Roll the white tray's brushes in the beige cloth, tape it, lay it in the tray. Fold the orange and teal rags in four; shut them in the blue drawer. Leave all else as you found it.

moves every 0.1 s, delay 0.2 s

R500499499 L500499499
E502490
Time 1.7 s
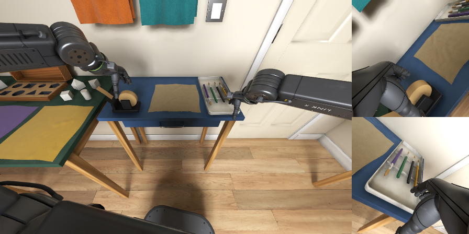C546 R563585345500600500520500598080t513490603i518589604m503590605r489590602l476588586e613532270 L449562352500600500480500402081t513510603i518411604m503410605r489410602l476412586e390512277 E511546

E509464
E517430
E524401
E527387
E526393
E520419
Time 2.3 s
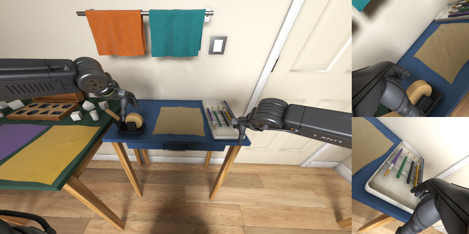C526 R571592336500600500528500596080t513490603i518589604m503590605r489590602l476588586e616539257 L459570352500600500472500404081t513510603i518411604m503410605r489410602l476412586e394520281 E516526

hold
hold
hold
hold
hold
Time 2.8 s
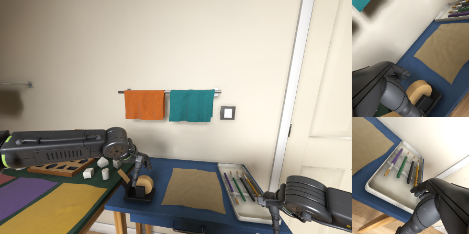C510 R578598330500600500534500594080t513490603i518589604m503590605r489590602l476588586e618546248 L467576353500600500466500406081t513510603i518411604m503410605r489410602l476412586e398526287 E520510

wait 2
E506506
E529526
E561556
E592584
E609600
E606597
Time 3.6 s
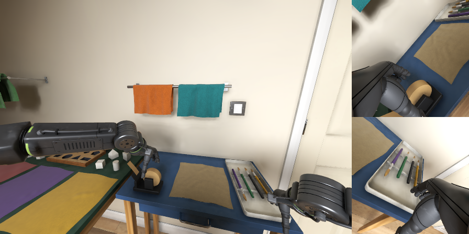C517 R592595318500600500547500588080t513490603i518589604m503590605r489590602l476588586e619543231 L486573357500600500453500412081t513510603i518411604m503410605r489410602l476412586e407523302 E528518

E583576
hold
hold
hold
hold
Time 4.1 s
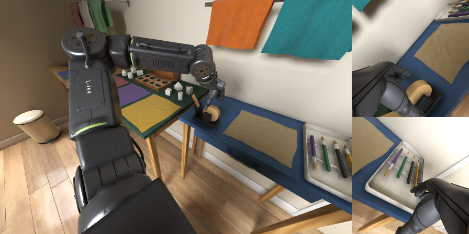C541 R623586271500600500581500559080t513490603i518589604m503590605r489590602l476588586e609534182 L544564354500600500419500442081t513510603i518411604m503410605r489410602l476412586e449514338 E554541

hold
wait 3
R500495499e500496501 L499495499e501495500
R500488499e500489501 L499488499e501488500
R499479499e500481500 L499479499e501480500
R499473499e500476500 L499472499e501475500
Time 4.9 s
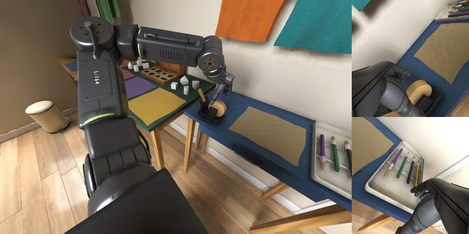C542 R623586270500600500582500557080t513490603i518589604m503590605r489590602l476588586e608534180 L546564353500600500418500443081t513510603i518411604m503410605r489410602l476412586e451514339 E555542

R499469499e500473500 L500468499e502472499
R500470499e500473501 L500470499e502473500
R500472499e500474501 L500472499e502473500
R500474499e500474501 L499474499e501474500
R499474499e500475501 L499474499e501474500
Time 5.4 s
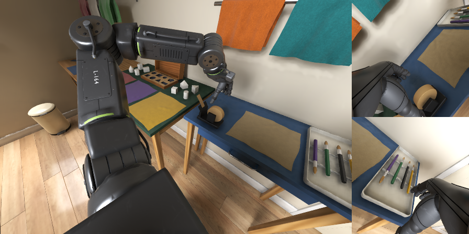C542 R623585270500600500582500557080t513490603i518589604m503590605r489590602l476588586e608533180 L546562353500600500418500443081t513510603i518411604m503410605r489410602l476412586e451513339 E555542

R499474499e500475501 L499474499e501474500
R499473499e500475501 L499474499e501474500
R500474499e500475501 L500474499e501474500
R500475499e500476501 L500475499e502475501
R499476499e500476501 L500475499e502475501
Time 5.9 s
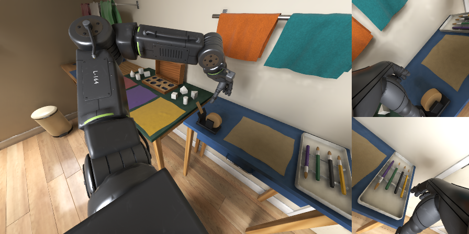C542 R623584270500600500582500557080t513490603i518589604m503590605r489590602l476588586e608532180 L546562353500600500418500443081t513510603i518411604m503410605r489410602l476412586e451512339 E555542

R499476499e500476501 L499475499e501475501
R499475499e500475501 L499475499e501474500
R500477499e501476501 L499478499e501475501
R500483499e501480501 L499483499e502478501
R500491499
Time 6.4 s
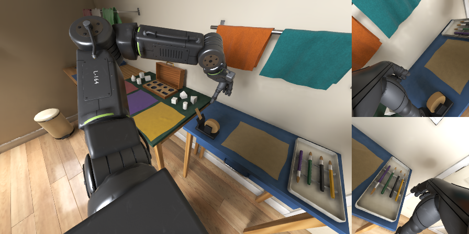C542 R623585270500600500582500557080t513490603i518589604m503590605r489590602l476588586e608533180 L546562353500600500418500443081t513510603i518411604m503410605r489410602l476412586e451513339 E555542

hold
hold
hold
R499498499
hold
hold
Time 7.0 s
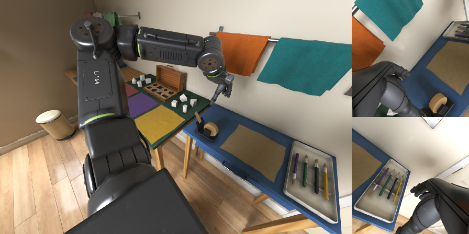C542 R623586270500600500582500557080t513490603i518589604m503590605r489590602l476588586e608534180 L546564353500600500418500443081t513510603i518411604m503410605r489410602l476412586e451514339 E555542

R497500500501500501500
R493502501503501505500
R487505504506503512500
R480508506510505519500
R472508509513507527500e502512494
R465506512517509534500e502515492
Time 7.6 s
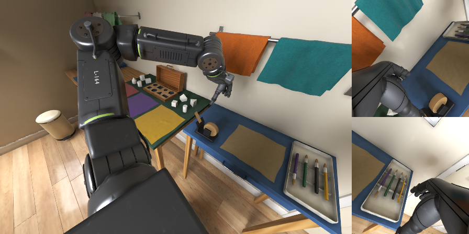C542 R619588271488599506583507555080t513490603i518589604m503590605r489590602l476588586e608536179 L546564353500600500418500443081t513510603i518411604m503410605r489410602l476412586e451514339 E555542

R461500515520513541500e501516490
R459492517523517549500e501522488
R462482519525521556500e500524485
R470469519527526563500e499527483
R484458517527531569500e497527480
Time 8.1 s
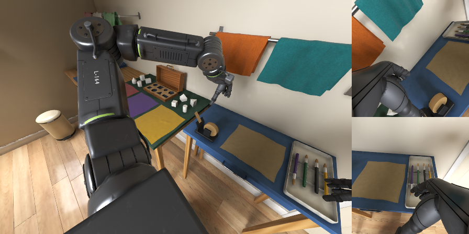C542 R602586279439568540578543546080t513490603i518589604m503590605r489590602l476588586e609543175 L546564353500600500418500443081t513510603i518411604m503410605r489410602l476412586e451514339 E555542

R502449513526536574500e495527477
R525446506525540579500e493528475
R546449498525543584500e492525476
R561457493524544588500
R561470496522543590500
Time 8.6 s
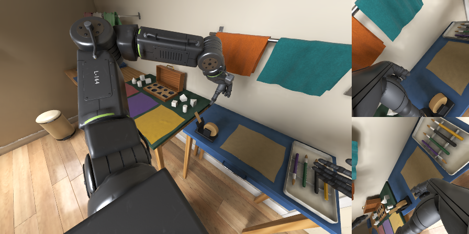C542 R604563286452472583524587543080t513490603i518589604m503590605r489590602l476588586e607554165 L546564353500600500418500443081t513510603i518411604m503410605r489410602l476412586e451514339 E555542

R548485505518539591500
R530504513513536589500e506510520
R520525511505534583500e507507524
R520543498497532574500e505504518
R524554480489531564500e502501506
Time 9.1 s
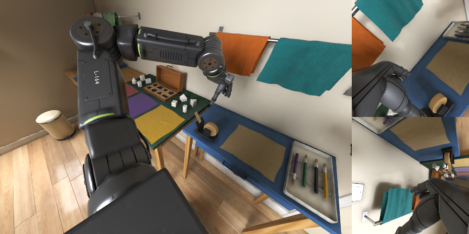C542 R628557288562461569454553571080t513490603i518589604m503590605r489590602l476588586e607560168 L546564353500600500418500443081t513510603i518411604m503410605r489410602l476412586e451514339 E555542

R524557465485528556500e499500497
R517556457482525552500e497502491
R504553455481521550500e496502488
R490548456482517548500e496502489
R478540459482512546500e497500491
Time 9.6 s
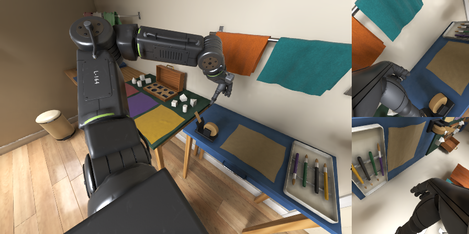C541 R637584274585541534453526584080t513490603i518589604m503590605r489590602l476588586e607561167 L546564353500600500418500443081t513510603i518411604m503410605r489410602l476412586e451514339 E555542

R470531462484508544500e497500491
R465520466485505541500e497501491
R463512469488502538500e497501493
R463505473489500535500
R466499477492499531500
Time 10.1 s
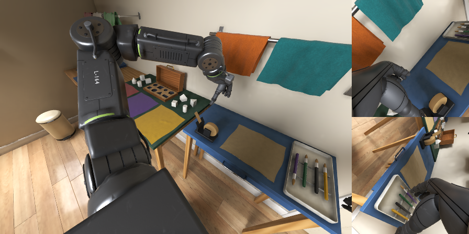C541 R624599257544589510450515585080t513490603i518589604m503590605r489590602l476588586e605561162 L546564353500600500418500443081t513510603i518411604m503410605r489410602l476412586e451514339 E555542

R470495481493498526500
R474493485495497522500
R479493488497497517500
R485493491498498513500
R491495494499499508500
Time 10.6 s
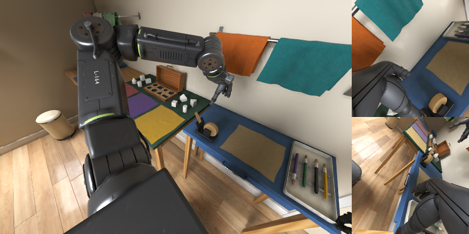C541 R610598249507600501444503583080t513490603i518589604m503590605r489590602l476588586e604561159 L546564353500600500418500443081t513510603i518411604m503410605r489410602l476412586e451514339 E555542

hold
R498499499
hold
L499499499
hold
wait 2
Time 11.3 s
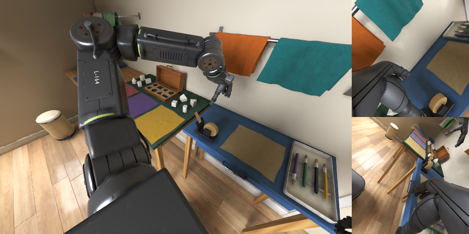C541 R607597247500600500443500582080t513490603i518589604m503590605r489590602l476588586e604561159 L546564353500600500418500443081t513510603i518411604m503410605r489410602l476412586e451514339 E555542

R499499499
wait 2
R499499499
L495499502
L488500507500500501500
L479501513500500502500e485507498
L471503517500501503500e479510497
L465505519499503503500e474515496
L461509518497505503500e471522497
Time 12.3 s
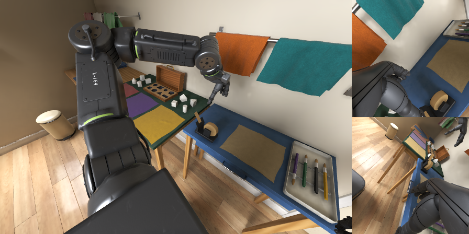C541 R607597247500600500443500582080t513490603i518589604m503590605r489590602l476588586e603561159 L542564356499600500418499443081t513510603i518411604m503410605r489410602l476412586e446516339 E555542

L460515515496508503500e471530498
L463521510494512503500e473535499
L469526502493517502500
L479530493492522501500e484545504
L490532484492528499500e494548508
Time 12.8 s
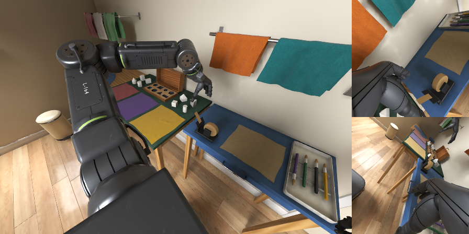C541 R607596247500600500443500582080t513490603i518589604m503590605r489590602l476588586e604561159 L525571363494600493411492455081t513510603i518411604m503410605r489410602l476412586e434530338 E555542

L502531476493534498500e504548512
L514528469494539496500
Re501501501 L523523463496542495500e525543518
Re501500501 L528517460498544493500e531535518
L530511459501544493500e535526518
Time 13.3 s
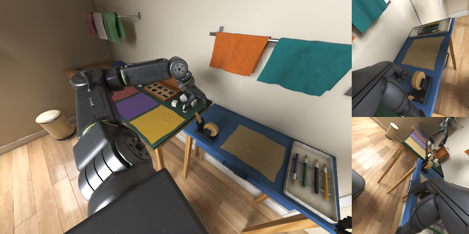C542 R607596247500600500443500582080t513490603i518589604m503590605r489590602l476588586e604561159 L525583355493599487400492498081t513510603i518411604m503410605r489410602l476412586e435550343 E555542

L529506460503543493500e538516517
L527502463504540493500e538508515
L523499467505536494500e537500513
L518497472505532495500e531497510
L513497478505526496500e526493508
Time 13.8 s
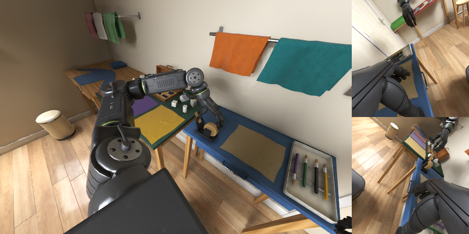C542 R607597247500600500443500582080t513490603i518589604m503590605r489590602l476588586e604561159 L537588338496600493419501558081t513510603i518411604m503410605r489410602l476412586e451557349 E555542

L509497484504519497500e520494505
L505498489502512498500e512496503
L502498494501507499500e509497502
hold
hold
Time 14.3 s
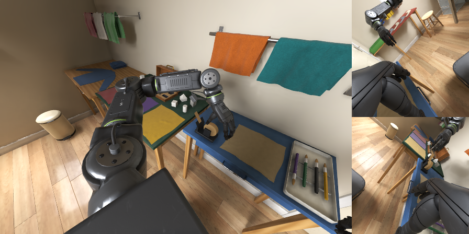C541 R607597247500600500443500582080t513490603i518589604m503590605r489590602l476588586e603561159 L542587331500600500442500581081t513510603i518411604m503410605r489410602l476412586e458555352 E555542

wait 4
L499499499
hold
hold
B501500501
B507501504
L499500499 B518503509
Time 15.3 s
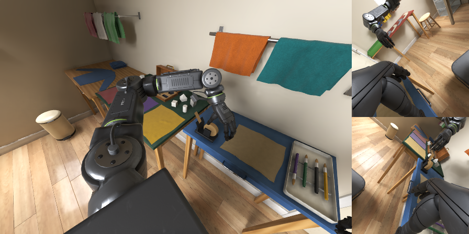C541 R607596247500600500443500582080t513490603i518589604m503590605r489590602l476588586e604561159 L543586330500600500443500582081t513510603i518411604m503410605r489410602l476412586e459554352 E555542

B529505515
B539506521
B546508525
B552509528
B555510529
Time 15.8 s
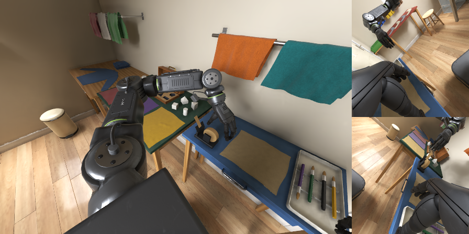C541 R607597248500600500443500582080t513490603i518589604m503590605r489590602l476588586e604561159 L543587331500600500443500582081t513510603i518411604m503410605r489410602l476412586e459554352 E555542

B555509529
B553509528
B549508526
B542508523
B533506518
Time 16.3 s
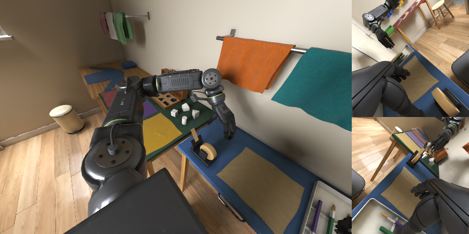C542 R607597247500600500443500582080t513490603i518589604m503590605r489590602l476588586e603561158 L542587330500600500443500582081t513510603i518411604m503410605r489410602l476412586e458554351 E555542

B523504513
B512502507
R498499497500500500500
hold
hold
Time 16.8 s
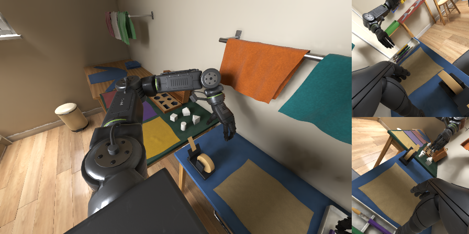C542 R606596247500600500443500582080t513490603i518589604m503590605r489590602l476588586e603561158 L542587330500600500443500582081t513510603i518411604m503410605r489410602l476412586e457554351 E555542

hold
hold
hold
R499499499
hold
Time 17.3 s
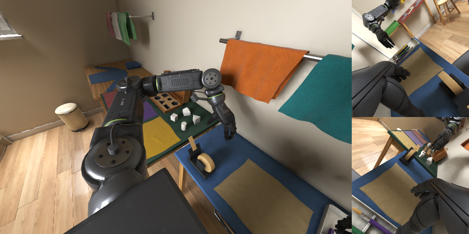C542 R607597247500600500443500582080t513490603i518589604m503590605r489590602l476588586e603561159 L542587330500600500443500582081t513510603i518411604m503410605r489410602l476412586e459554352 E555542

hold
hold
hold
E491503
E468510
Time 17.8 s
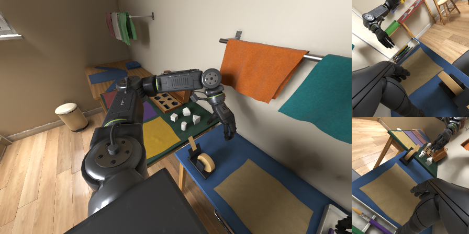C542 R607596247500600500443500582080t513490603i518589604m503590605r489590602l476588586e604561159 L542587330500600500443500582081t513510603i518411604m503410605r489410602l476412586e459554352 E555542

E435519
E401529
E375536
E362540
E365539
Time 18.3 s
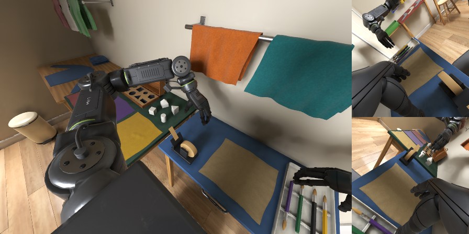C549 R591594292500600500414500551080t513490603i518589604m503590605r489590602l476588586e624559209 L498584341500600500414500551081t513510603i518411604m503410605r489410602l476412586e413552326 E531549

E382534
E412526
hold
hold
hold
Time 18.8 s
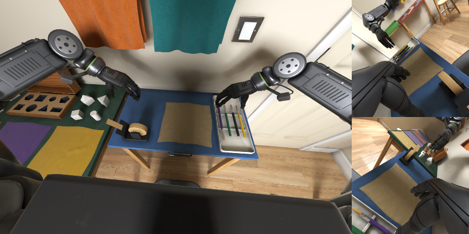C557 R551592330500600500400500504080t513490603i518589604m503590605r489590602l476588586e620556274 L446582329500600500400500504081t513510603i518411604m503410605r489410602l476412586e378549275 E502558

hold
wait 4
Rr500497501
Ri501500500m501500500r500480500l501490505
Ri502500500r501451484l504464503
Rm502500500r502449462l506447484
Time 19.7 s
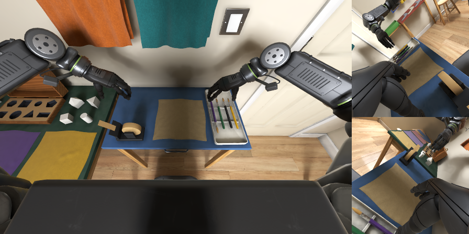C558 R549592332500600500400500501080t513490603i518589604m504590605r490584603l477586587e619556278 L443582327500600500400500501081t513510603i518411604m503410605r489410602l476412586e377549271 E500558

Rr502466457l505457462
Rl502481464
Rl500498480
Rl500501493
R500500499t500503501i500493501m500496500r500501496l500500496
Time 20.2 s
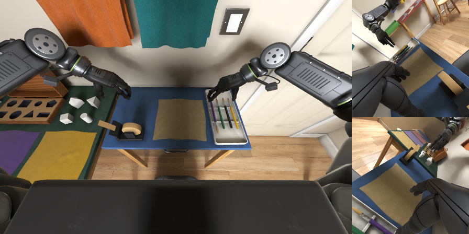C558 R549592332500600500400500501080t513489603i520589604m505590605r492533559l482533553e619556278 L443582327500600500400500501081t513510603i518411604m503410605r489410602l476412586e377549271 E500558

R501503499t500509501i500488501m500491500r500501497
R501506500t500511501i500486501m500488500
R501510500t500512500i500488500m500488500
R501512501t500511500i500489500m500488500
R502515501t500512500i500489500m500488500
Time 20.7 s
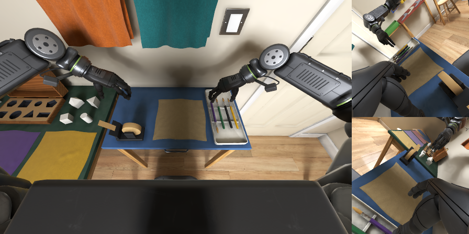C558 R549593332500600500400500501063t513501605i520574606m505578605r492534556l482533550e619557278 L443582327500600500400500501081t513510603i518411604m503410605r489410602l476412586e377549271 E500558

R502516501t500514500i500489500m500488500
R502517501t500512500i500488500m500488500
R502517501500499500500t500511500i500494500m500489500
R502517501t500505500i500495500m500495500
R502517501t500503500m500496500
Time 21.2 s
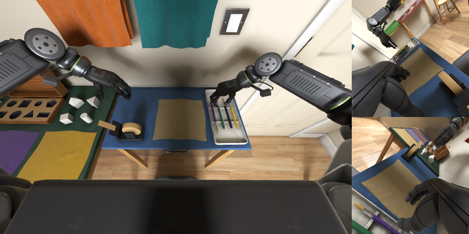C558 R550601333500600500400500501028t513518605i520558606m505560605r492534556l482533550e618559277 L443582327500600500400500501081t513510603i518411604m503410605r489410602l476412586e377549271 E500558

R502517501i500497499
R502517501t501511497i500494498m500493498r500500498l501500499
R502517501t500502500i501500500m500499500r500500499l501500500
R502517501
R502516502i500503501r500500501
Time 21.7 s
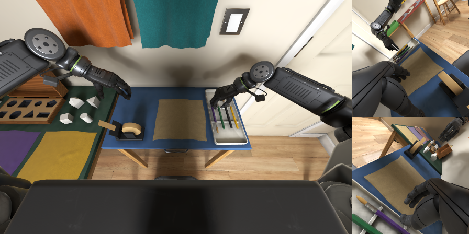C558 R550608334500600500400500500013t513526603i520552604m505553604r492534555l482533550e618562277 L443582327500600500400500501081t513510603i518411604m503410605r489410602l476412586e377549271 E500558

R502517502
R502517502
R502516501501499500500
R502514500
R501511500
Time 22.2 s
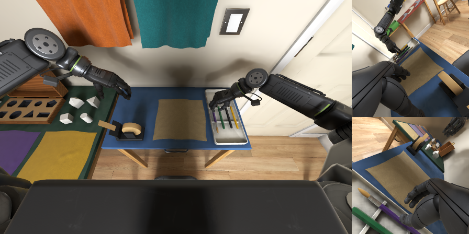C558 R551616335500600500400500500020t513523605i520555605m505555605r492534556l482533550e617565278 L443582327500600500400500501081t513510603i518411604m503410605r489410602l476412586e377549271 E500558

R500508500500500500500
R500506500
hold
hold
hold
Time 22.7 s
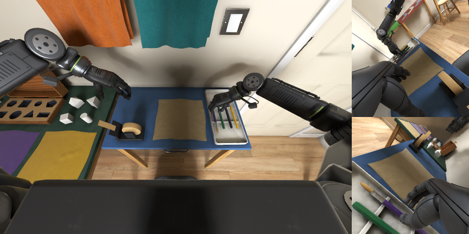C558 R551620335500600500400500499020t513523605i520555605m505555605r492534556l482533550e616567278 L443582327500600500400500501081t513510603i518411604m503410605r489410602l476412586e377549271 E500558

R500501499
R500503499
R500507499
R500509499
R500511499e498501503
R499512499
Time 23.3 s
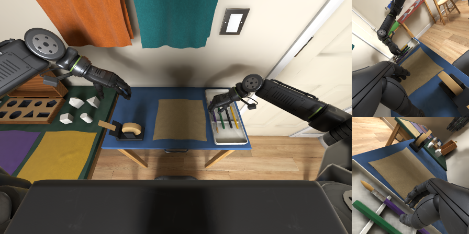C558 R551622335500600500400500500020t513523605i520555605m505555605r492534556l482533550e616567278 L443582327500600500400500501081t513510603i518411604m503410605r489410602l476412586e377549271 E500558

R499511499
R499509499
R500507499
R500506499i500502500m500503501
Rm500505502
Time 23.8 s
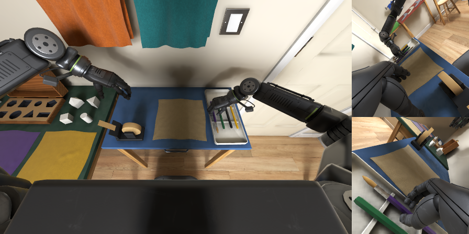C558 R551625336500600500400500500017t513523605i520554605m505552604r492534556l482533550e615568279 L443582327500600500400500501081t513510603i518411604m503410605r489410602l476412586e377549272 E500558

Ri501503501m500506503
Rm500507503
R499504499i501504501m500508503
Rm500509503
Rt500504500i500499501m500503503
Rt500506500i500496500m500499502
Rt500506500i500495500m500498502
Rt500506500i500494500m500498501
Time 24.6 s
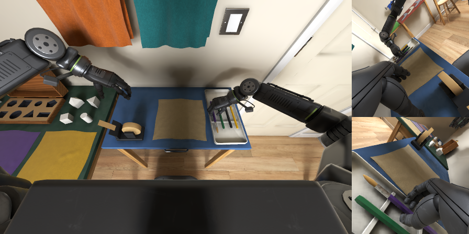C558 R551626336499600501400499500015t513524605i520553606m505551604r492534556l482533550e615568279 L443582328500600500400500501081t513510603i518411604m503410605r489410602l476412586e377549272 E500558

Rt500501500i500495500m500502501
Ri500494500m500503501
Rt500505499i500498499m500501501
Rt501510497i499497498m500499500r500500498l500500499
Rt501512497l500500498
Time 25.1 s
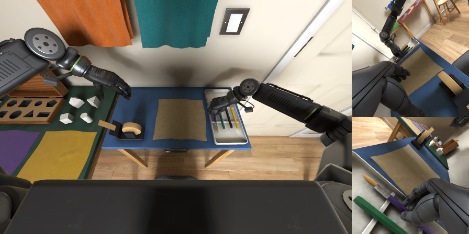C558 R551626336499600500400499500007t513527605i521547606m505547604r492534556l482533550e615568279 L444582327500600500400500501081t513510603i518411604m503410605r489410602l476412586e378549272 E500558

Ri499496499m500498500r500500497
Rt501509498l500500498
Ri499495499r500500498l500500498
hold
Rt501509497m500498499r500500498l500500498
hold
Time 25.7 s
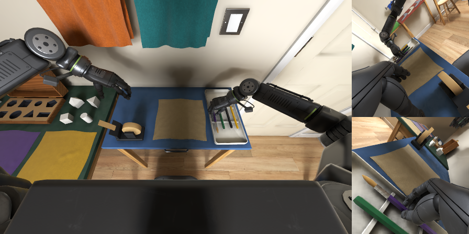C558 R551626336500600500400500500005t513529605i520547606m505547604r492533551l482533546e616568279 L444582327500600500400500501081t513510603i518411604m503410605r489410602l476412586e378549272 E500558

R501501499
R501499499
R500495499r500501499l500501499
R500491499
R500488499
R500487499r500501499
R500487499t500504499i500498499m500499500
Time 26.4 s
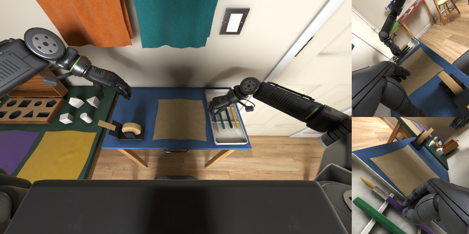C558 R551624335500600500400500500000t513536603i519544605m505545604r492534550l482534545e616567278 L443582327500600500400500501081t513510603i518411604m503410605r489410602l476412586e377549271 E500558

R500489499i499497499r500501499l500501499
R500491499t499499502i500497501m500498502r500499506l501499505
R500494499t499500502
Rm500497501
Rt500505499i499496499m500498499
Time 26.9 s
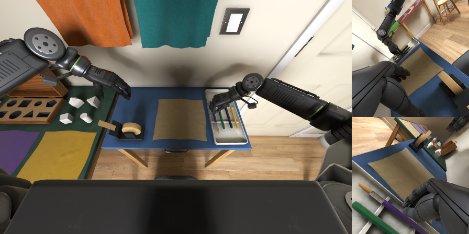C558 R551619335500600500400500499000t513535605i520544606m505544606r492534553l482533548e616566278 L443582327500600500400500501081t513510603i518411604m503410605r489410602l476412586e377549271 E500558

Rt501507497i499496498m500496498r500500499l500500499
Rt500504499i500497499m500498499r500500498
hold
Rt500505498i499497499m500498499
Rt500504498i499498499m500498499
Rt500503499
Rt500505499i499497499
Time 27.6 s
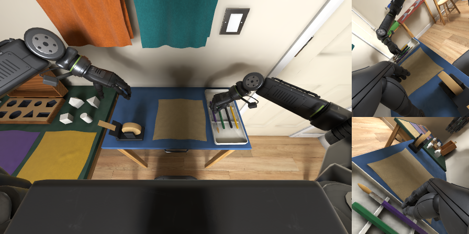C558 R551619335500600500400500499000t513536605i520542605m505543605r492534553l482533548e616566278 L443582327500600500400500501081t513510603i518411604m503410605r489410602l476412586e377549271 E500558

Rt501506498m500497499r500501499l500501499
Rt500505498m500498499
Rt500503499i499498499
Rt500504499
Ri499498499
hold
hold
hold
Ri500497499
hold
hold
Rr500500501l500499501
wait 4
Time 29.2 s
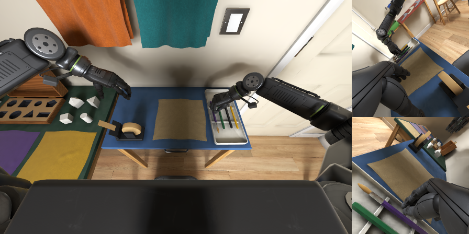C558 R551619335500600500400500499000t513536605i521542605m506543605r492535553l482533548e616566278 L443582327500600500400500501081t513510603i518411604m503410605r489410602l476412586e377549271 E500558

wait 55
R502500500t500503499i499499500m500499499
R505501500t500497500i500504501m500504500r500499501l500500501
R509502501t500490500i501511501m500510500r500500501
R512503501t500487500i500510499m500512500r500500502l500500502
R514504502i500511500
R514505502i499505499r500499501
R513504502
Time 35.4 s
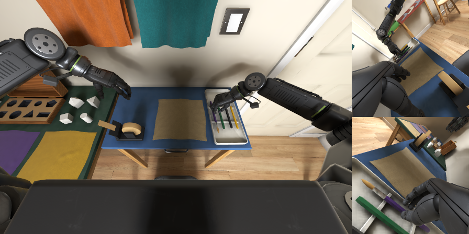C558 R555620336500600500400500499016t513525605i520553605m506554605r492534555l482533550e617566277 L443582327500600500400500501081t513510603i518411604m503410605r489410602l476412586e377549271 E500558

R511503502
R509502501
R506501501
R503501500
hold
